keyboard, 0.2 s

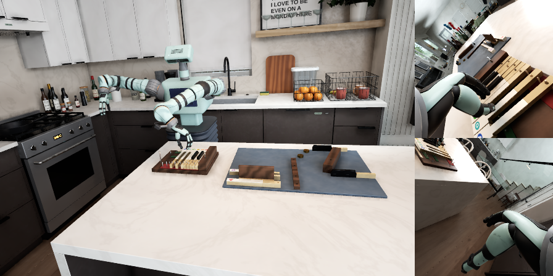R -650 329 1588, 0 100 0, -3 0 -100, 81, tips 13 -10 103, 20 89 104, 5 90 105. L -148 455 1215, 3 100 -3, -97 3 24, 18, tips 13 -24 105, 19 -54 106, 5 -56 106. Base. Camera 1450, -3 33 95, 100 8 0

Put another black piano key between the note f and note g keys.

L> r23
